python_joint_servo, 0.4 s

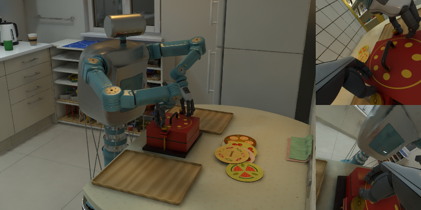R joints 85 33 -77 87 114 -99 -96, 440 -147 898, 0 0 -100, -88 48 0, 26, tips 20 29 124, 24 69 125, 7 70 125. L joints 112 30 -114 123 50 -60 84, 467 53 899, 0 0 -100, -91 40 0, 27, tips 12 -28 124, 24 -70 126, 6 -70 125. Torso joints 249. Base. Camera 1370 -1508 1614, -53 77 -35, 82 57 -1
right.servo_j([1.478, 0.585, -1.339, 1.510, 1.984, -1.726, -1.675])
right.gripper.move(0.026)
right.move_thumb(0.020, 0.029, 0.124)
right.move_index(0.024, 0.069, 0.125)
right.move_middle(0.007, 0.070, 0.125)
left.servo_j([1.953, 0.526, -1.986, 2.145, 0.866, -1.050, 1.472])
left.gripper.move(0.027)
left.move_thumb(0.012, -0.028, 0.124)
left.move_index(0.024, -0.070, 0.126)
left.move_middle(0.006, -0.070, 0.125)
torso.move(0.249)
base.move(0.000, 0.000, 0.000)

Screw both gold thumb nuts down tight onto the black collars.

right.servo_j([1.501, 0.516, -1.336, 1.316, 1.964, -1.788, -1.786])
right.gripper.move(0.031)
right.move_thumb(0.012, 0.023, 0.124)
right.move_middle(0.007, 0.069, 0.125)
left.servo_j([1.963, 0.548, -1.998, 2.281, 0.810, -1.123, 1.574])
left.gripper.move(0.030)
left.move_thumb(0.017, -0.024, 0.125)
left.move_index(0.024, -0.069, 0.126)
